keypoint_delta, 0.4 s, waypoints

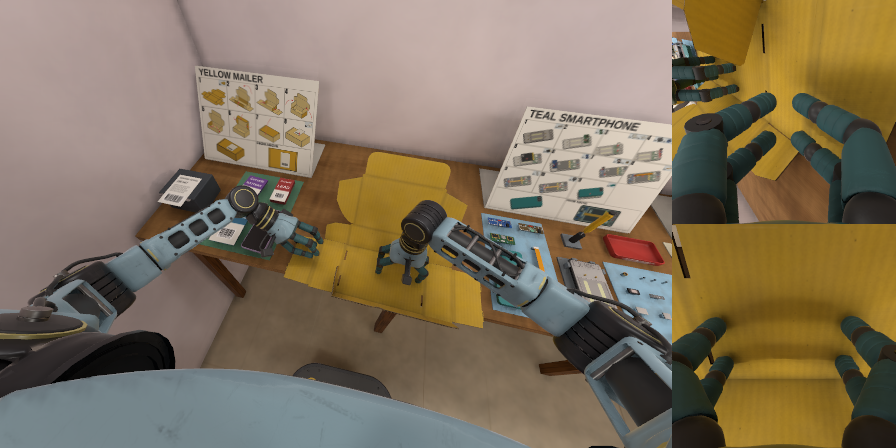R 175 616 279, 0 100 0, -97 0 24, 89, tips 19 -53 131, 19 53 131, -19 54 131, -19 -54 131. L -57 588 328, 75 64 -19, -62 77 16, 11, tips 18 14 131, 19 -14 131, -19 -14 131, -19 14 131. Base. Head 12 55. Camera 629, 1 82 57, 100 -1 0

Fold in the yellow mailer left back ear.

R502511498504500501495500502t500500500i500500501m500500500r500501501 L505506586496504500502497499t500501500i500500500m500500500r500500500 B500499500 E498500
